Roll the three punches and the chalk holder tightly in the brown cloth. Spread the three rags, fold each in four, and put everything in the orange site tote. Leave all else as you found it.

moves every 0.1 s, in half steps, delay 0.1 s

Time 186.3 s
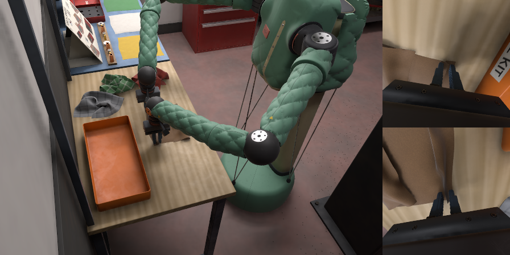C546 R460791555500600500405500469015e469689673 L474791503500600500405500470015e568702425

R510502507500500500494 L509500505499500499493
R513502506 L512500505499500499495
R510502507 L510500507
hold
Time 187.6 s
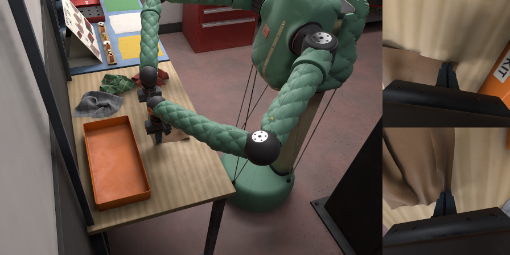C546 R462791556500600500405500469002e469689673 L476791504500600500405500469002e568702425

R506460505499500504500 L507458504499500507500
R510452507497500506500 L512452505497500506500e504482496
R516452506497500506500 L516452506497502506500e504480496
R517452508497500506500 L519452509497502506500e504480496
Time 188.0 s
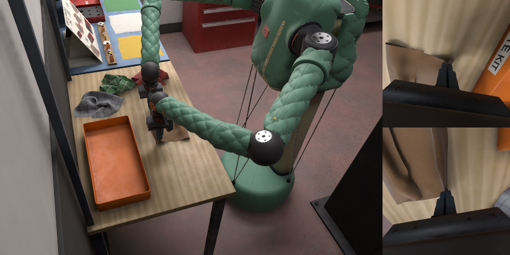C546 R463785556497600499405497469002e469685675 L477785504496600499405496469002e571699423

R520456507499500504500 L522458509499500504500
R522458509500500506500 L526458510499500504500
R528462511500500506500 L529462510497500506500
R532464512497500506500 L532464512497500506500
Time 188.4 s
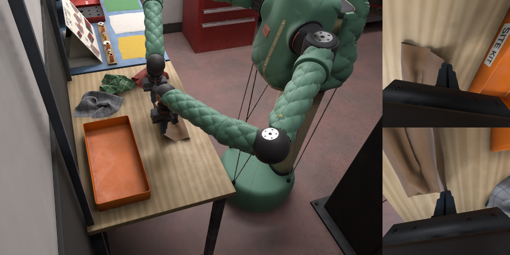C546 R467776557493600498405492469002e469679678 L481776506493600498405492470002e574695420

R536464514497500506500 L535464515497500506500
R538470515497500506500e502482507 L538468515497500506500
R539474513497500506500e502486504 L540474515497500506500
R540480515497500506500e502494507 L542480516499500504500
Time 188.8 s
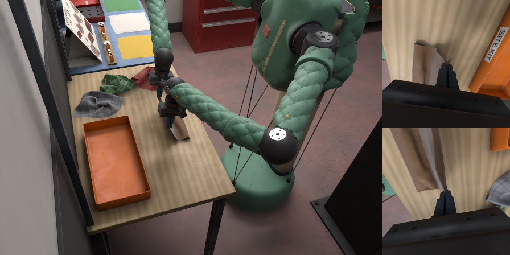C546 R474769560488599496406488470002e470675681 L488769508488599496405487470002e578692418

R543486517499500504500 L543486515499500504500
R543488517499500504500 L543488515497500506500
R545494516499500507500 L545492516497500506500e510498495
R545498516 L543496517497500506500
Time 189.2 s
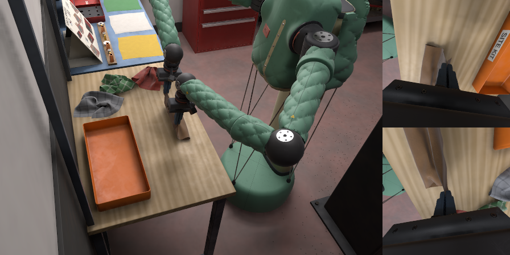C546 R482766562485599495406484470002e471673684 L497766511484599495406483470002e583691416

R542500513499500504500e498504496 L540500515499500504500
R529498510499500504500e498500493 L530500511499500504500
R520500507e498504493 L519500509
Re499506499 L510500507
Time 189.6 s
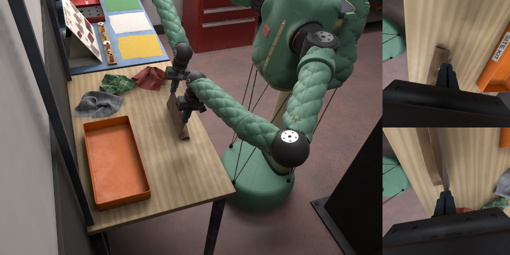C546 R490766565481598494407480470002e471672684 L504766513480598494407479471002e586690414

hold
hold
hold
hold
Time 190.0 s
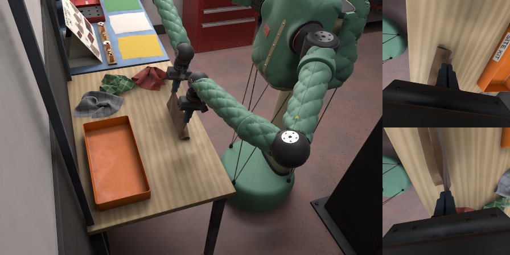C546 R491766565480598494407480470002e471672684 L506766514480598494407479471002e586691414

R503498503499500501500
hold
hold
hold
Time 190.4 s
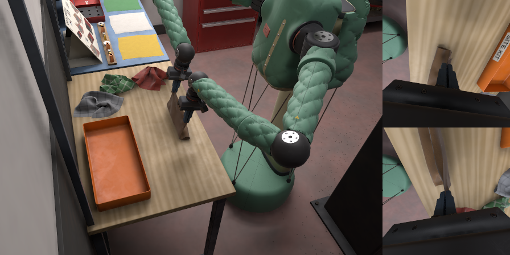C546 R491766565480598494407479470002e471673684 L506766514480598494407479471002e586691414

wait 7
R501494501 L500494503
R503490503 L503490503
R503486503499500501500 L504486504499500501500
R504484504 L506484503
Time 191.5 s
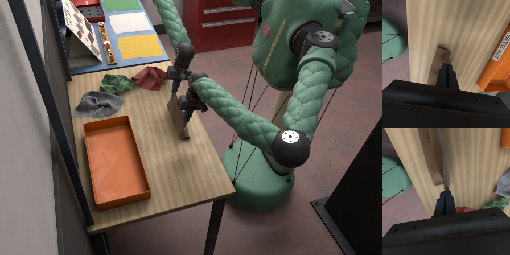C546 R491765565480598494407479470002e471672684 L506765514480598494407479471002e586690414

R504482504499500501500 L504482504499500501500
R506482503500500503500 L504482504500500503500
R506482503 L507482504
R506484503499500501500 L506480503499500501500
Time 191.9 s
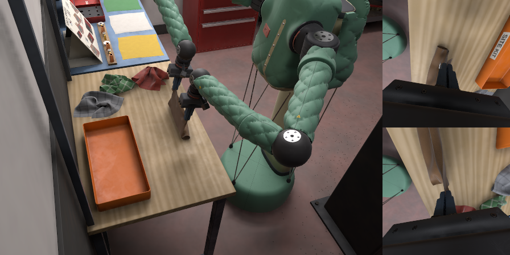C546 R492762565478597493407477470002e471671684 L506762514478597493407477471002e587689414

R504484504497500503500 L506480503
R504484504 L506482505499498501500
R503484503 L504486504
R503488503 L503490503499500501500
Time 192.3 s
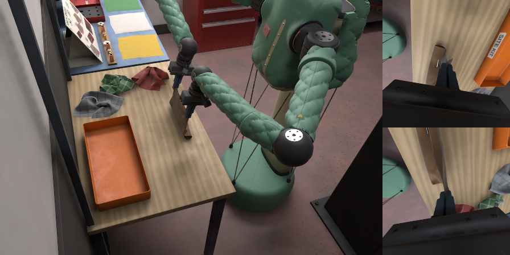C546 R493759565477597492408476470002e472669685 L507759514477597493408476470002e587688414

hold
R500496503499502501500 L503496503
hold
hold
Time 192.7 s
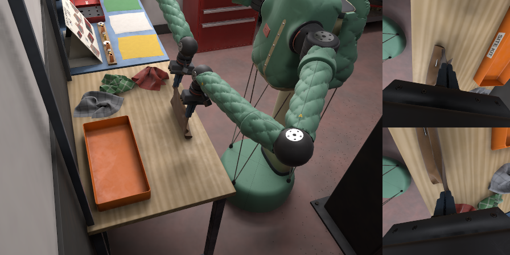C546 R492758565477597492407475471002e472669685 L508759514477597492408476471002e587688414

R503498503
hold
hold
hold
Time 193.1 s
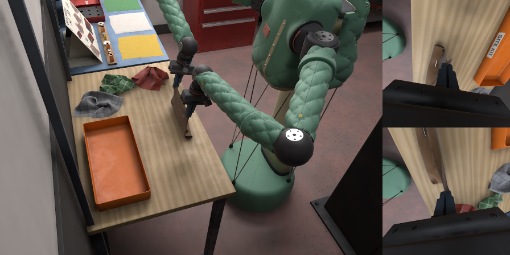C546 R493758565476597492407475471002e472669685 L508758514477597492408476471002e587688414

hold
hold
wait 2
R507500504 L507498504
R515502508500498500500 L515500508
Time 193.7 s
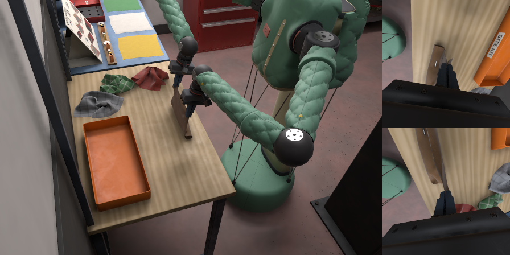C546 R493758565477597492407475471002e472669685 L508758514477597492408476471002e587688414

R525506511 L526504510
R533508514e500506492 L533508514
R536514514501500499500 L536512514
R535516512 L536514514
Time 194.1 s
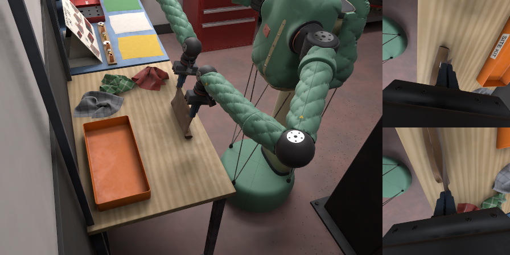C546 R498760567477597492408475470002e472669685 L513760516477597492408476471002e589689413

R535518512 L536518514
R535520512 L533520514
R532524512 L532524512
R529526513 L530524511
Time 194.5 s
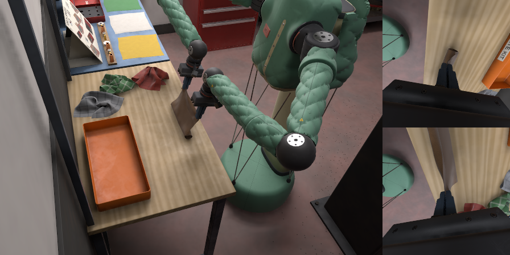C546 R505765569477597493408476470002e471672684 L520765518477597492408476470002e590692413

R528528511 L529526510501500501500
R526530510 L526530510e504518501
R523530507 L525532509e499516504
R519532509 L519532509
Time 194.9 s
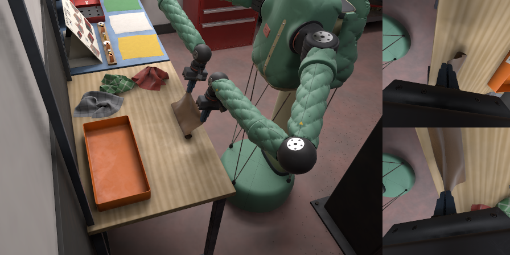C546 R510771571477597493408476470002e470678682 L525771520476597493408475470002e592696412

R516536509e497528492 L517536508
R513536506e498524490 L515536508e497514500
R510538504 L512536505e497524506
R507538504 L507536504e497526506
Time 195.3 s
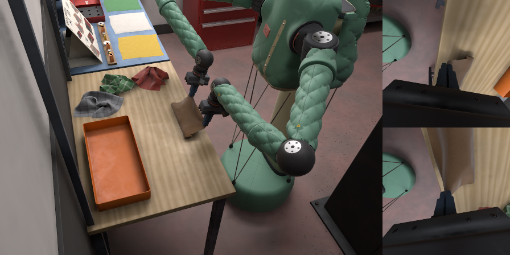C546 R513779572477597493408476470002e470683680 L528779521476597493408475470002e592699413

R504536504 L504538504
R501534501 L500536503
R501528501 L500528503
R499518501 L499516501
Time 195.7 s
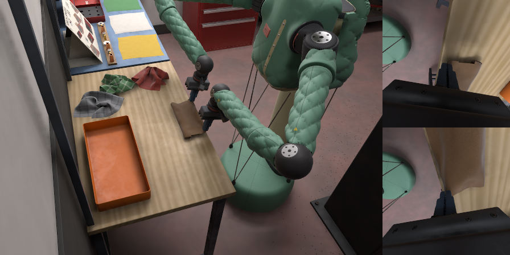C546 R513787572478597493407476470002e470689679 L529787521477597493408476470002e592704414

R500508503 L501508501
hold
hold
hold
hold
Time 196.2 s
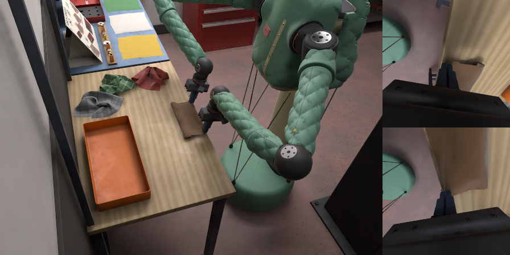C546 R513789572477597493408476470002e470691679 L529789521476597493408476470002e592706414

R506498503501500501520 L504496504499500499520
R509496505 L509496505
R512496505 L512496505
R510496504 L512496505
R507498504
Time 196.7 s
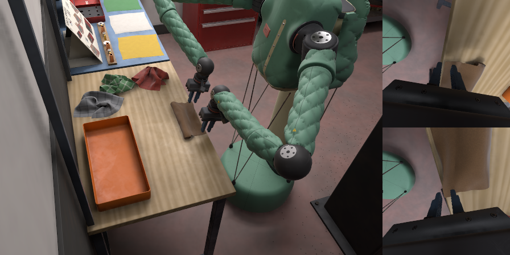C546 R514789573477597493408476470022e470691678 L530789521477597493408476470022e592706414

hold
hold
hold
R503482503499500501500 L504482504
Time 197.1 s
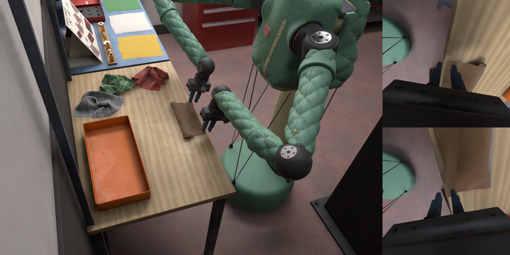C546 R515789573477597493408476470022e470691678 L531789522477597493408476470022e592706414

R507464504497500500500 L507466504
R510456504e499472510 L510458504
R510460504e499470501 L510460504
R504474501e500484500 L506474503e494482500
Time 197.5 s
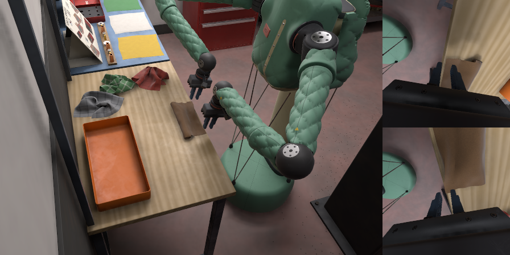C546 R516782573477597492408476470022e470688680 L532783522477597493408476470022e592704413

Re500496503 L503488503e494490500
hold
hold
R500494500500500500540 L500492497499500499528
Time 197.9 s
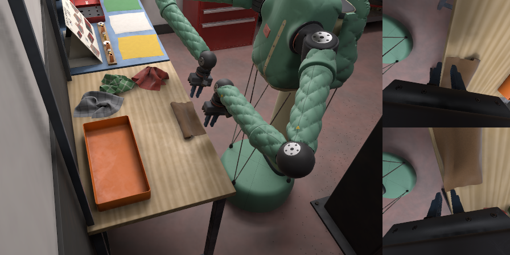C546 R516781573477597492408476470022e470685679 L532781522477597493408476470022e592702413

R500490497501500499540 L499486489500500497500
R495482490501500496540 L499474475501500496500
R493474483501500493521 L498464463502500491500
R489468477504500490500 L496458456504500490500
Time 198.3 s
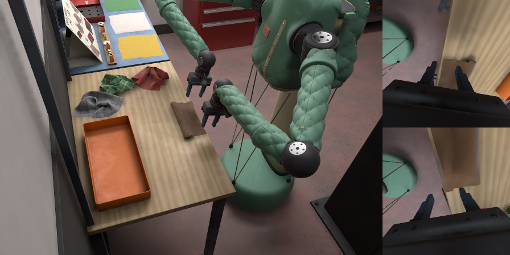C546 R516778571479598493407478470063e470684679 L532777518480598493407479470050e595699411

R486468471505500488500 L493456451504500490500
R483476468502500489500 L491460447504500490500
R480484463501500490500 L487466445502500491500
R477494460502500491500 L483472441502500491500
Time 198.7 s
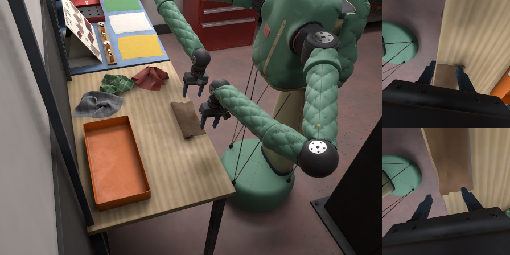C546 R512773565487599495406486470070e469680676 L530769507487599496406486470050e606693408

R478500459502500491500e495500461 L481476440501500493500e531478493
R476504457502500491500 L481478437501500493500
R478506456502500491500 L481478440501500493500
R476506455502500491500 L480478439502500491500
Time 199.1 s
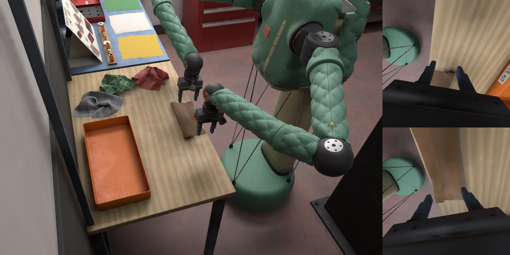C546 R507773555493600498405493469070e468680670 L526765494492600498405492470050e614688405

R476504457501500493500 L481478440502500491500
R480504463501500496500 L481476443501500493500
R483504471501500496500 L483478450500500494500
R490500481 L488484462
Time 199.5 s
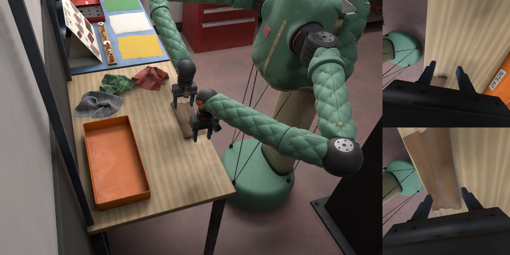C546 R502775546498600500405498469070e468682663 L522760481498600499405498470050e620686404

R495498490500500497500 L495490479500498497500
R499498499
L500496500500500500500
hold
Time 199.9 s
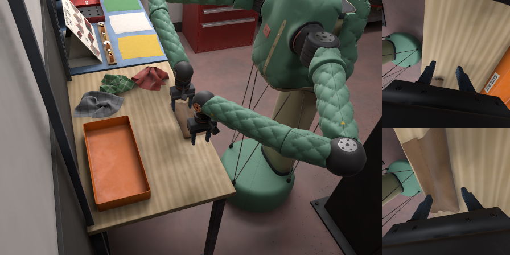C546 R501775544500600500405500469070e467683660 L520759477500600500405500469050e622685404

hold
R503506500500500500496
R501514499
R503524497
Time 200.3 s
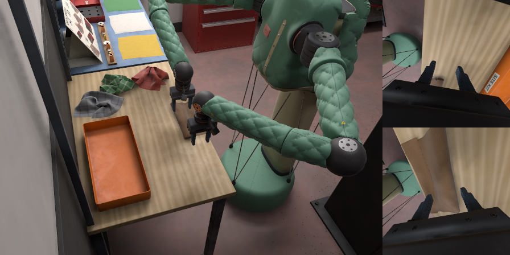C546 R501777544500600500405500469066e467683660 L521759477500600500405500470050e622685404

R503530497
R503534497500502503500 L502496504
R503534497e500520479
R504534498500500500500
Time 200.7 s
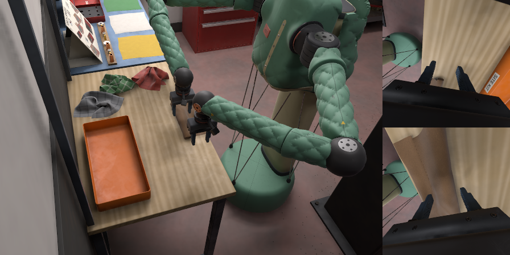C546 R501783543499600500405499470066e467687658 L520759477500600500405500470050e622685404

R501532501
R500528503
R500520503
hold
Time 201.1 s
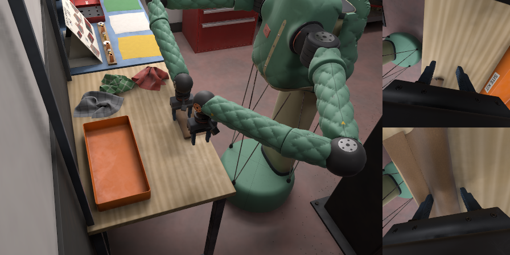C546 R501790543500600500405500470066e468691656 L520759477500600500405500470050e622685404

R503502503
hold
hold
hold
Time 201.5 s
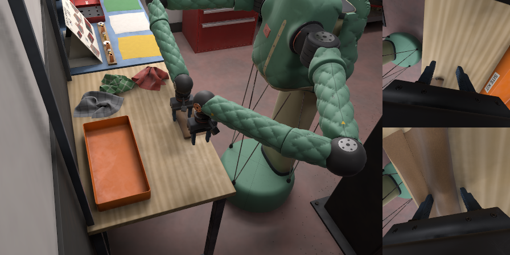C546 R501791543500600500405500470066e468692656 L521759477500600500405500470050e622685404

hold
R500498503499500501460
R500498503499500501460
R501498501499500501460
hold
R501500501500500500490
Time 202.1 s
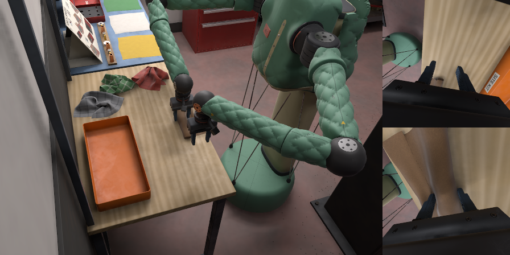C546 R501791543500600500405500470044e468692656 L521759477500600500405500470050e622685404

R500500503500500500490
R500498503500500500490
R503498503500500500490
R503498503500500500490
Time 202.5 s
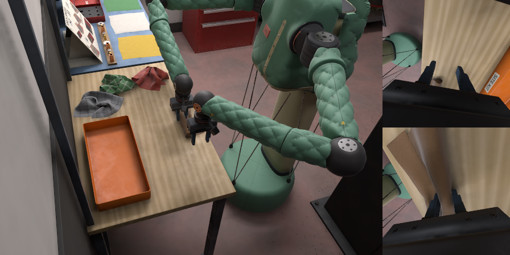C546 R501791543500600500405500470027e468692656 L520759477500600500405500470050e622685404

R501498501500500500490
R501498501500500500490
hold
hold
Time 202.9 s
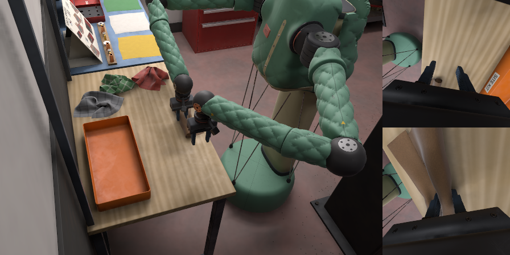C546 R501791543500600500405500470027e468692656 L520759477500600500405500470050e622685404

hold
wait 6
R500494503 L501496501
R500490503 L503496497
R501480501 L504494493
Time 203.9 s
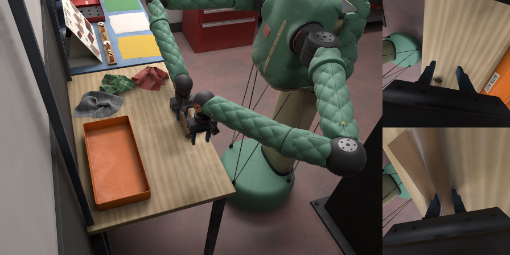C546 R501791543500600500405500470027e468692656 L520759476500600500405500470050e622685404

R500470500 L508494488
R496462499 L510492482
R494460497 L512492478
R493462493499500501490 L510492477
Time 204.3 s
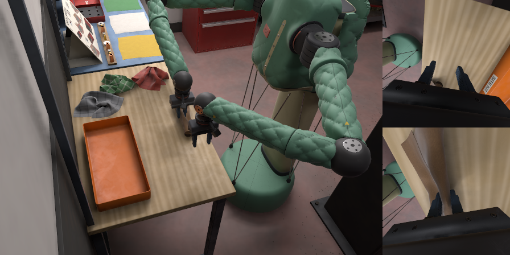C546 R501785542501600500405501470018e468690657 L522758473500600500405500470050e625685404

R491464492499500501491 L507492477e510492498
R490466491499500501492e499482489 L507492477
R491464489500500500492 L509490475
R491466486500500500492 L512490478
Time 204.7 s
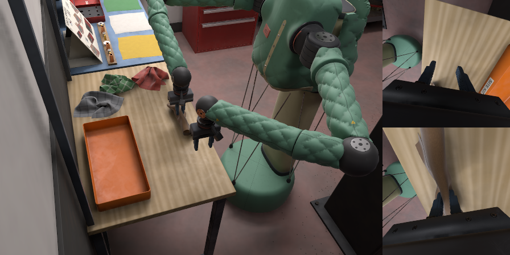C546 R499779540500600500405500470015e467686656 L523757467500600500405500470050e630683403

R492472482 L513492477
R492474479 L510490477
R492474476 L509492475
R489476477 L507492477
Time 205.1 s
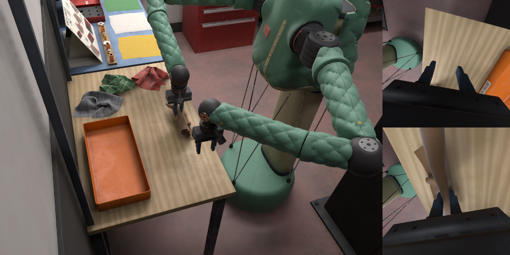C546 R496774535500600500405500470015e467683654 L525756462500600500405500470050e635683403

R489476477 L510492477
R487474475 L510490477
R490474475 L510490480
R492476476 L509492481
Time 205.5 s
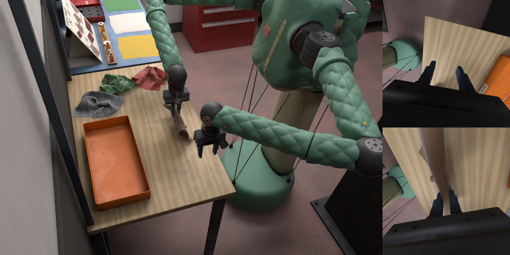C546 R494770530500600500405500470015e467681650 L527755457500600500405500470050e640683403

R492480482 L509494484
R495484488 L507494490
R498488493 L503494497
hold
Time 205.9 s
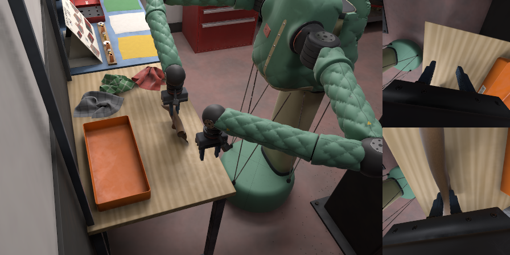C546 R492767526500600500405500470015e468679646 L528754453500600500405500470050e643683403

hold
hold
hold
hold
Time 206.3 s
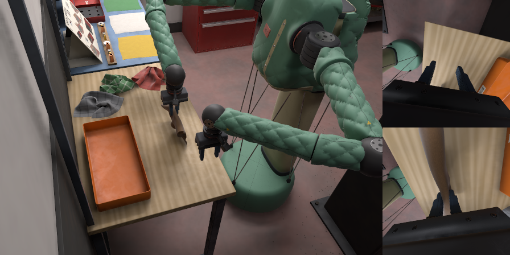C546 R492767525500600500405500470015e468679646 L528754453500600500405500470050e643683403

hold
hold
hold
hold
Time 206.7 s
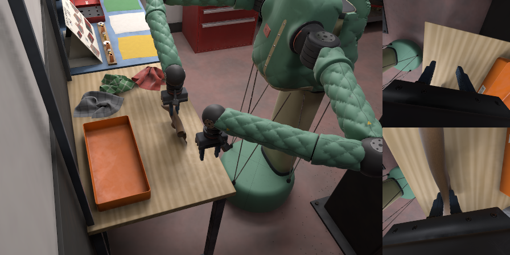C546 R492767525500600500405500470015e468679646 L528754453500600500405500470050e643683403

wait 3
R500494497 L503496500503500500540e494516500
R501494490501500499500 L503498494504500501540e497514500
R501494474503500494500 L505502483506500503540
R502490462502500491500 L506500473510500504540
